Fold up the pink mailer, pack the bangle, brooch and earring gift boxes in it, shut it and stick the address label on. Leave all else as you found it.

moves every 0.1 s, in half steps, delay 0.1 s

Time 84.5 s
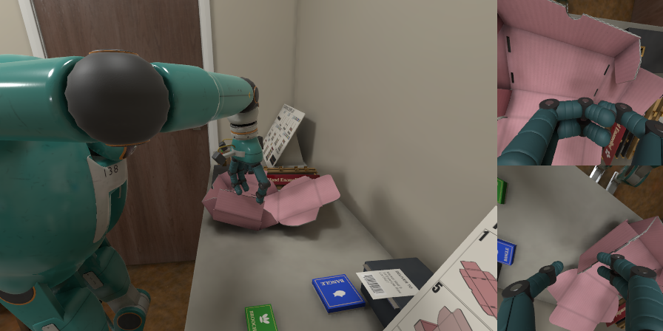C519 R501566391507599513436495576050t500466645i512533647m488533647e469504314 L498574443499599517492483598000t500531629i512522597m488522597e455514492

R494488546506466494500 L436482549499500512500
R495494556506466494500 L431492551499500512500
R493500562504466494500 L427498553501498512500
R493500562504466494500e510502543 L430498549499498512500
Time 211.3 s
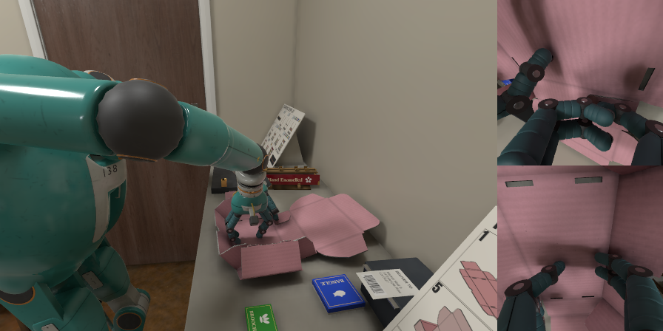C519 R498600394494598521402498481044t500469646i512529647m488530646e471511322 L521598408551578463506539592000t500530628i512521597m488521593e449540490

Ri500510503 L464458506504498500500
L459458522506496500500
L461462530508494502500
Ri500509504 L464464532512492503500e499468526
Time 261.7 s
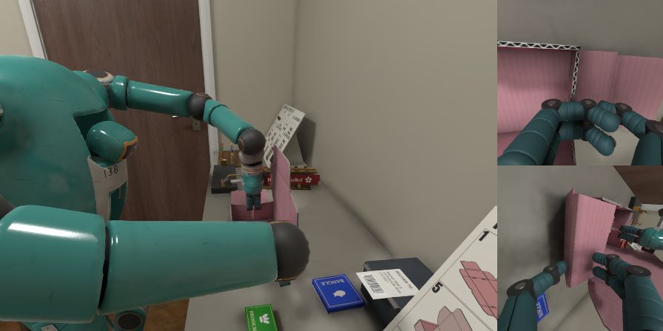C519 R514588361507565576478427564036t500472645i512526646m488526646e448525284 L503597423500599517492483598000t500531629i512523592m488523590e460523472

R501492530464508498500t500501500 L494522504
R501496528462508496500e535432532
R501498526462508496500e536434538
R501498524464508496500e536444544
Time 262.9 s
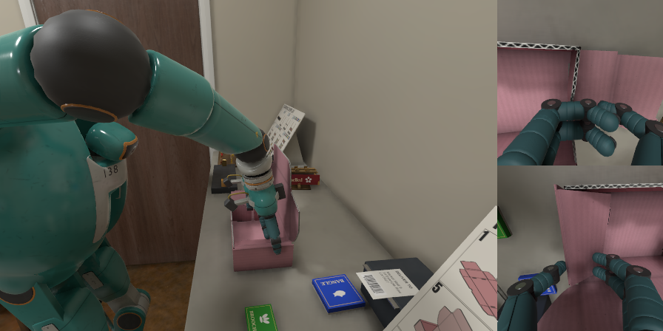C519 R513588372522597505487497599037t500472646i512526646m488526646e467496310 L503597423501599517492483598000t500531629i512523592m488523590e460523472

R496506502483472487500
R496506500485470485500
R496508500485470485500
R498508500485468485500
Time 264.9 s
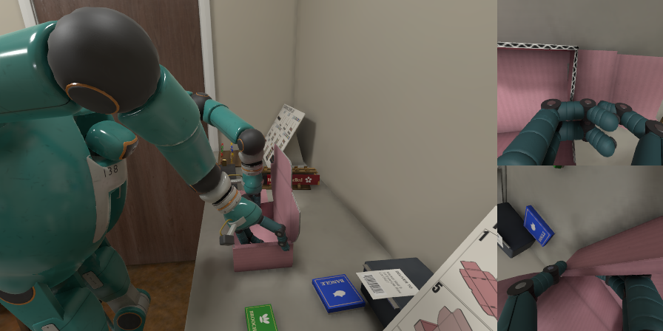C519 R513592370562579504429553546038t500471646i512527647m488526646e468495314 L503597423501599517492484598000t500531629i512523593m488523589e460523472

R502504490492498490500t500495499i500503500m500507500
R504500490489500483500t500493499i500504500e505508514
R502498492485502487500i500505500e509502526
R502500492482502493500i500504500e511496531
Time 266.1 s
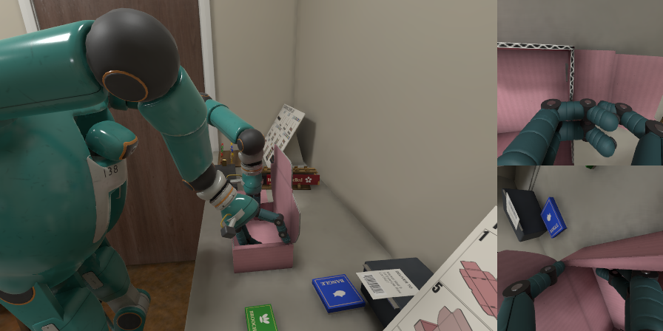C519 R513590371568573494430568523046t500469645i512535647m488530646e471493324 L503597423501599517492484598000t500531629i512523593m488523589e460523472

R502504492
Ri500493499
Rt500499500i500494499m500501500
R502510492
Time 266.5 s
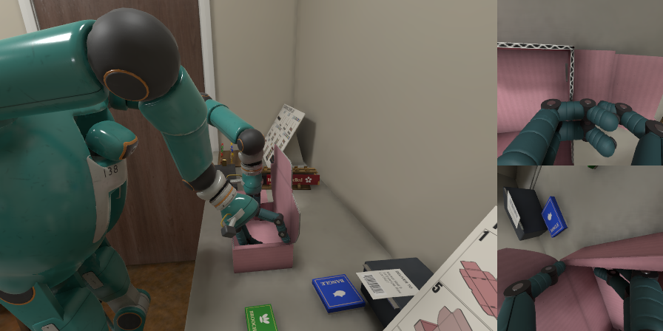C519 R513590371569572493430568522045t500470645i512535647m488528646e471493324 L503597423501599517492484598000t500531629i512523593m488523589e460523472

R502516490496498502500
R502520490
R503524488496498502500i500497500
R505528488
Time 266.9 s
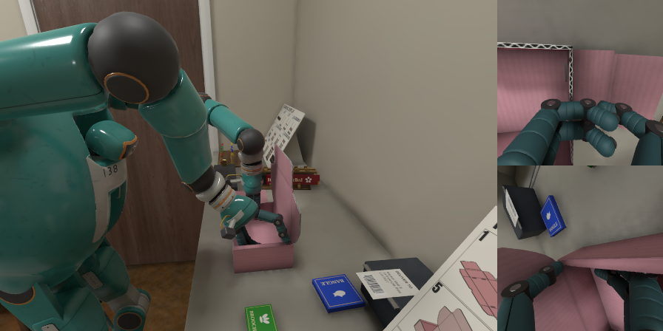C519 R513591372569572494430569521047t500466645i512532646m488529646e471494324 L503597423501599517492484598000t500531629i512523593m488523589e460523472

R507530486496500504500
R507532486
R507534486496500506500
R507534486i500500501 L496524502
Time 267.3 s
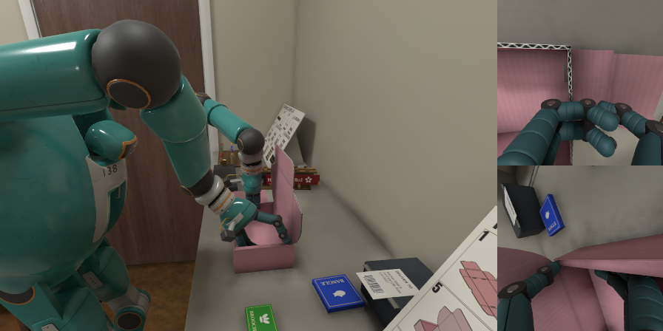C519 R513593372570571494431570519049t500463645i512529646m488529646e471496325 L503597423501599516492484598000t500531629i512523593m488523589e460523472

R507534484t500509500i500499501m500499500
Rt500512500i500498501m500497500
R509532484
Ri500499500
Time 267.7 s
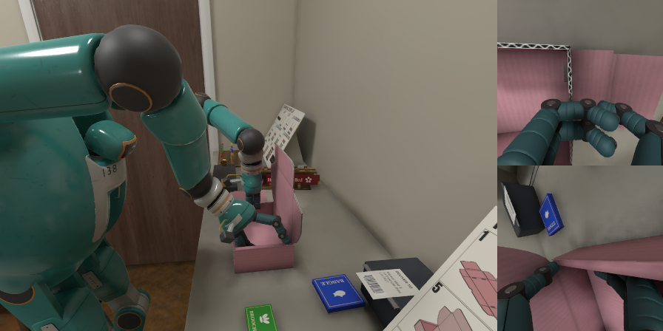C519 R512594372571570493432571518050t500460645i512527646m488528646e472497326 L503597423501599516492484598000t500531629i512523593m488523589e460523472

hold
Rt500512500i500501500
Rt500511500m500501500
R509528484502504510500t500510500i500502500m500502500
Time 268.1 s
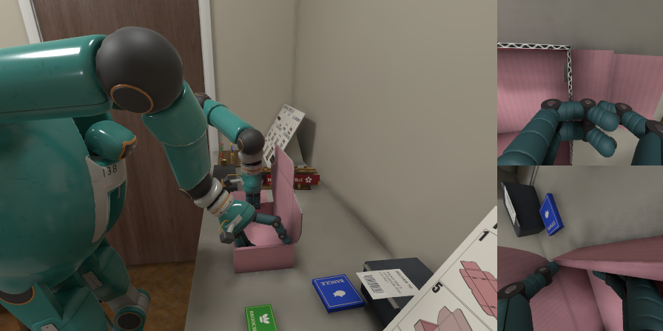C519 R512594372571570493432571517049t500460645i512527646m488526646e472497326 L503597423501599516492484598000t500531629i512523593m488523589e460523472

R509528488506506510500
R510528494508508510500i500502501
R508524496512512509500t500511501i500500501
R506518498514514509500t500505501i500504501m500505500
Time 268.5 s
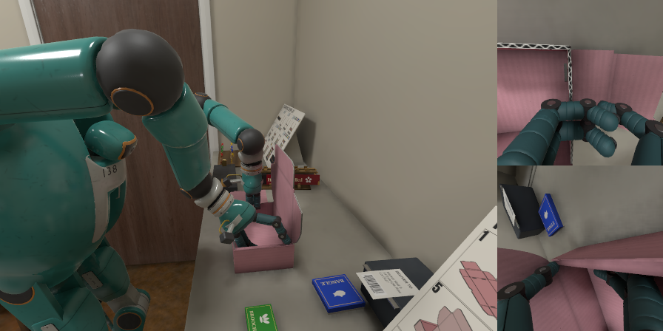C519 R513594373572569493433571522051t500461644i512529646m488528646e472498326 L503597423501599516492484598000t500531629i512523593m488523589e460523472

R506508498512512511500t500506501
R504496498512510509500t500507501
R504486498510510506500t500508501
R502482502508508504500
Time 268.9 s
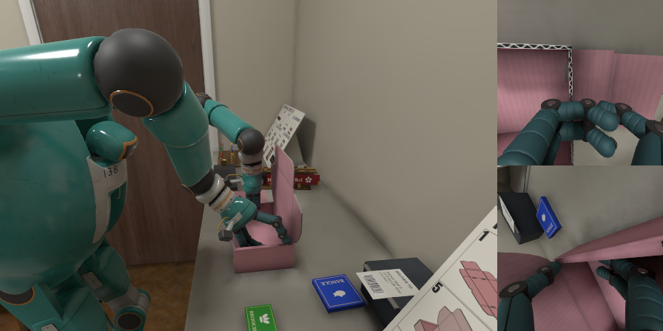C519 R513592373570571493434568532051t500464646i512532647m488532646e472498324 L503597422501599516492484598000t500531629i512523593m488523589e460523472

R502486502t500505500
R502496502502502502500t500499500
Rt500497500
hold
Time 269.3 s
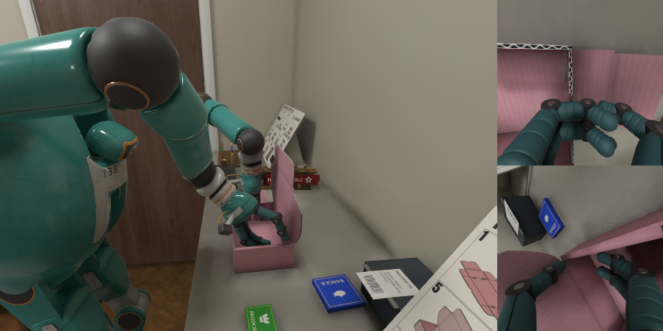C519 R513589373569572493434566536047t500469646i512532647m488533646e471495323 L503597423501599517492484598000t500531629i512523593m488523589e460523472

hold
R502502500500500500500 L502502500500500500500
hold
hold
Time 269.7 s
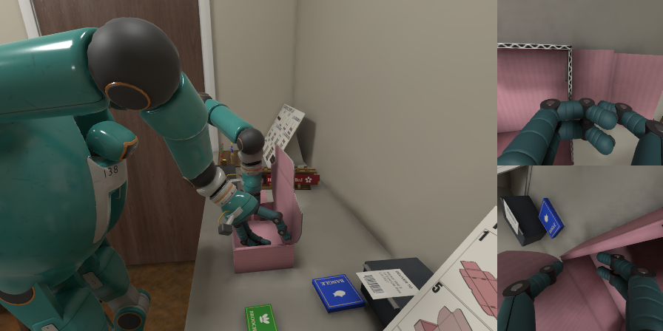C519 R513589373569572493434566536049t500466646i512532647m488533646e471495323 L503597422501599516492484598000t500531629i512522595m488522592e460523472

hold
hold
hold
R496508498500500502500 L496518502502500502500
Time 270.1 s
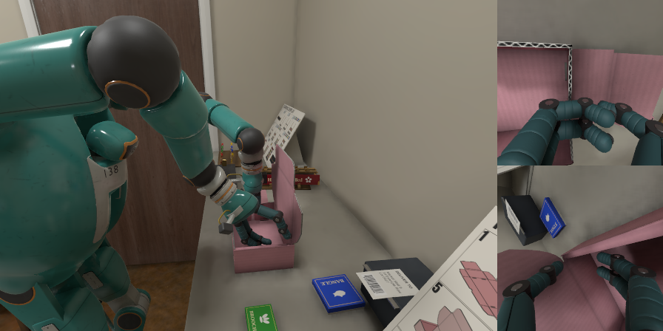C519 R513589373569572493434566536049t500466646i512532647m488533646e471495323 L503597423502599517492484598000t500531629i512521596m488522593e460523472

R496510498 L492528504502500504500
R496510498 L492528504
hold
hold
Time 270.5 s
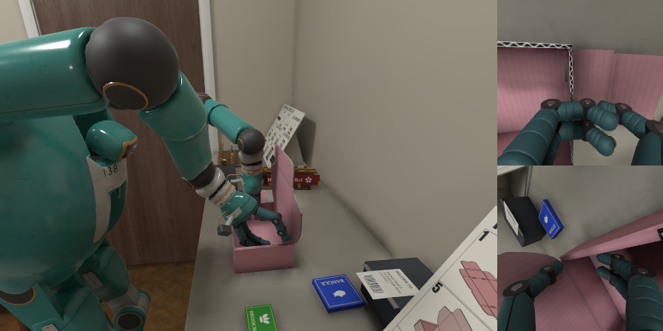C519 R513590373569572493434566536049t500466646i512532647m488533646e471495323 L503597423501599516492484598000t500531629i512523593m488523590e460523472

hold
R498480504500502502500t500503500i500498500m500497501 L494502504
R494462506500504506500t500505499i500497499m500497500 L494478504502500502500
R492462508504514510500t500502500i500498500 L498450508494500498500
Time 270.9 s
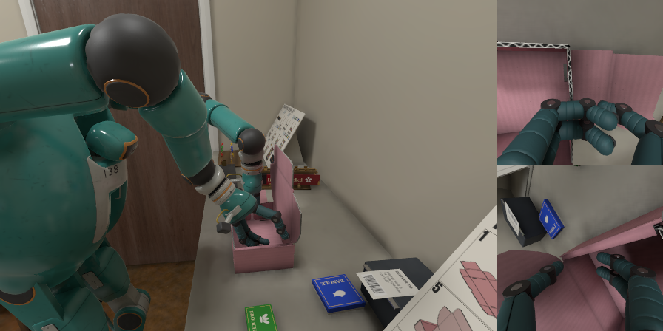C519 R512587374568573493433565537047t500467646i512532647m488532647e471494323 L502596423499599517492483598000t500531629i512522595m488522592e460523472

R490474510509524514500m500499500 L499430514482500495500
R489486514513528519500t500499500 L497444522474500495500
R491494514513528519500 L499466526470502495500
R491498512513528519500 L499480526466502494500
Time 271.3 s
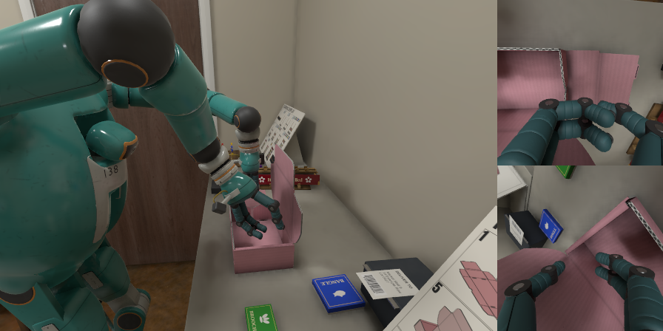C519 R510581376557581487434555552044t500469646i512530647m488530647e470489323 L502584426504600502492498600000t500531629i512521597m488521593e458518483

R491496512513528519500 L499484524466502492500
R491496512513528519500 L499488524466500492500e460506572
R491496512513528519500 L499488526466500492500
R492496510513528519500e500498502 L499490526466502494500
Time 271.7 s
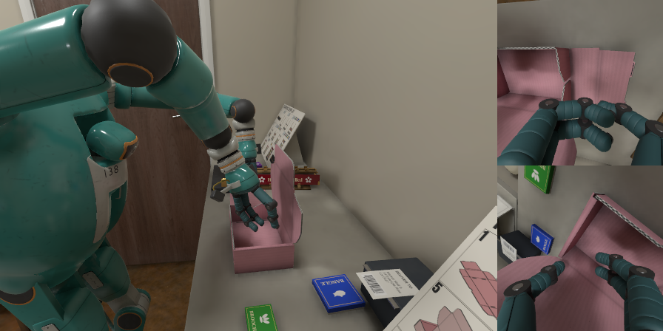C519 R508580378543589485441540570044t500469646i512530647m488530647e470489324 L502579431510597477494523597000t500531629i512521597m488521593e451519500

R492496510513528517500e500498502 L499490524466502492500
R494496510513528517500 L499490524466502492500
R492498510513528519500 L497490524468502492500
R494496510515528519500 L499492520474500495500
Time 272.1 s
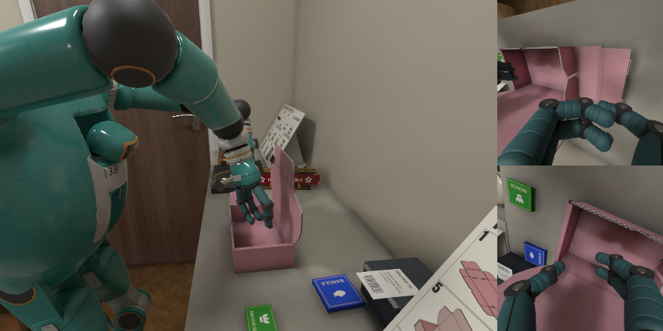C519 R506579380528595487454525585044t500469646i512530647m488530647e470489324 L502576436515588454497547588000t500531629i512521597m488521593e441522513

R494496510513528517500 L499496514482500497500
R492496508513528517500 L500498506490500500500
R492498510513528519500 L500500502496500500500
R494500510513528519500
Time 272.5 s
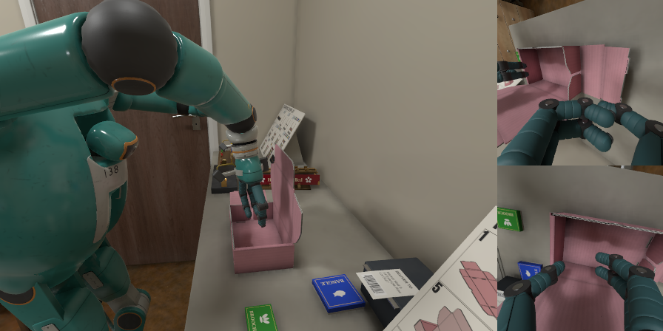C519 R504578383512599493471511595044t500469646i512530647m488530647e470491323 L502575438517581444499557582000t500531629i512521597m488521593e434525518

R494510510513526517500 L500504500
R494538508509520512500e504526500
R496564506506512508500e506538508
R498566504504506504500e506538508
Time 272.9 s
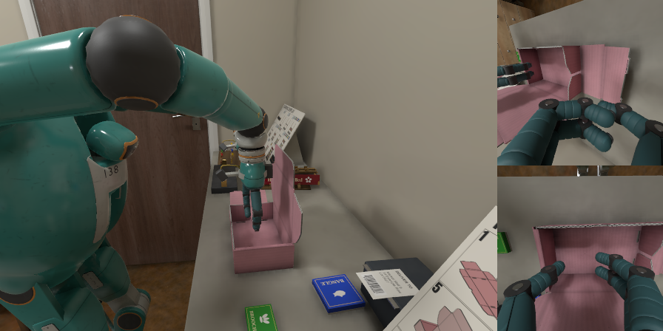C519 R502583385501600499487501599044t500469646i512530647m488530647e471495322 L502575438517581444499557582000t500531629i512521597m488521593e434525518

R500548502
R500528500
hold
hold
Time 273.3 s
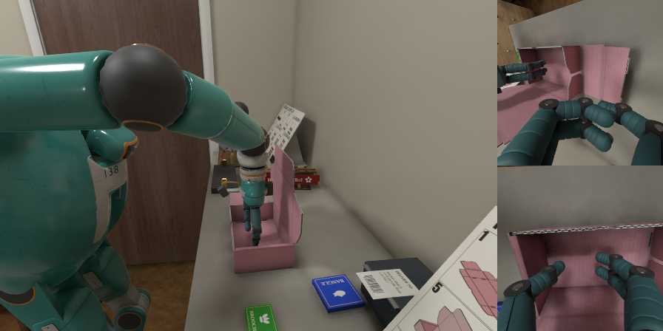C519 R502592385500600501489499599044t500469646i512530647m488530647e472502324 L502575438517581444499557582000t500531629i512521597m488521593e434525518

hold
hold
hold
hold
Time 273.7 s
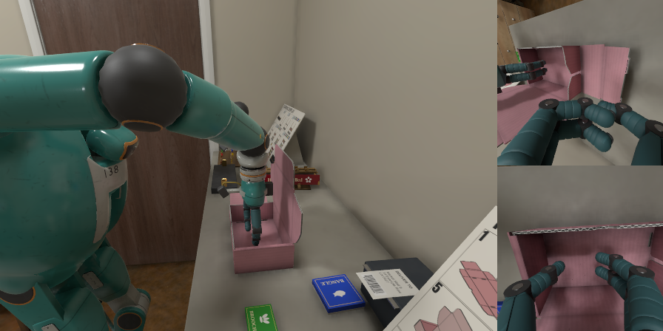C519 R502592385500600501489499599044t500469646i512530647m488530647e472502324 L502575438517581444499557582000t500531629i512521597m488521593e434525518

hold
hold
Lt500502502i500499505m500499505
Lt500511511i500487529m500489530
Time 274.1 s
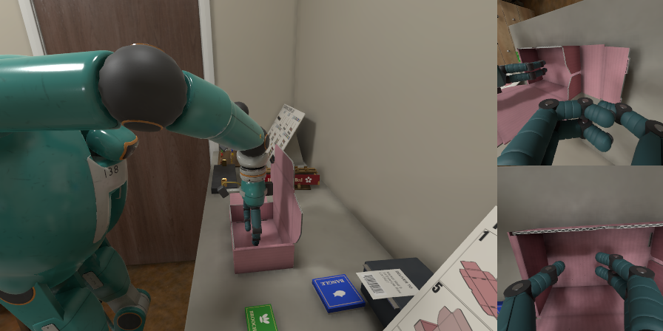C519 R502591385500600501489499599044t500469646i512530647m488530647e472502324 L502575438517581444499557582000t500531629i512521597m488521593e434525518

Lt500527517i500455551m500454554
Lt500536514i500424547m500421550
Lt500530507i500423527m500421529
Lt500518501i500442504m500440504
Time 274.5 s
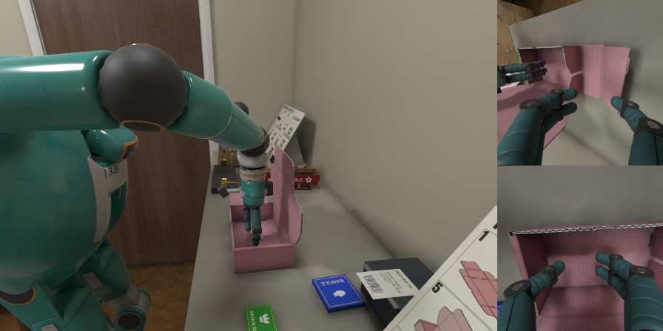C519 R502591385500600501489499599044t500469646i512530647m488530647e472502324 L502575438517581444499557582071t500561646i512473650m488472650e434525518

Lt500509499i500467495m500468495
hold
hold
R498520498 L498522502t500492500i500506499m500507499
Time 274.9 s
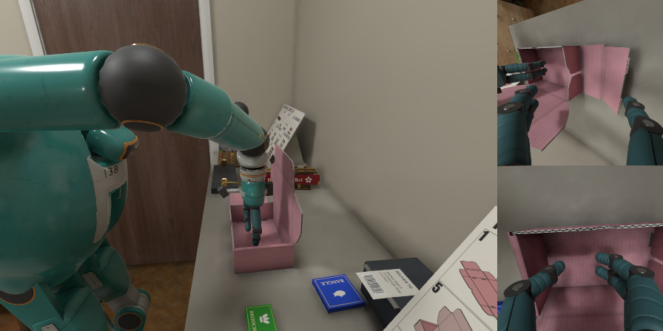C519 R502591385500600501489499599044t500469646i512530647m488530647e472502324 L502575438517581444499557582126t500574646i512428647m488428647e434525518

R496540498500498500500 L496544502500498500500t500488500i500511500m500511500
R496546496 L498558504t500489499i500510499m500511499
R500538496 L500558504t500491499i500510499m500510499
R502530496 L500550496t500506499i500510499m500511499
